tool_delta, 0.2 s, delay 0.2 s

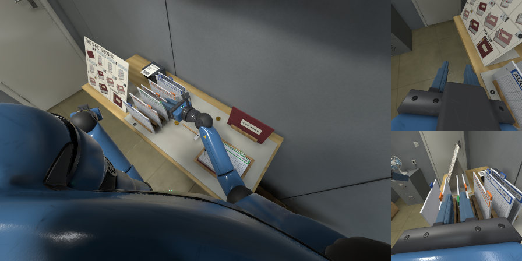R -139 541 470, -77 17 61, 62 1 78, 17. L -484 538 411, -51 58 64, 85 21 48, 36. Base. Head 17 60. Camera 742, 0 86 50, 100 0 0

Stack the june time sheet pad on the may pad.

R464500534500500500500 L500500500 B500500500
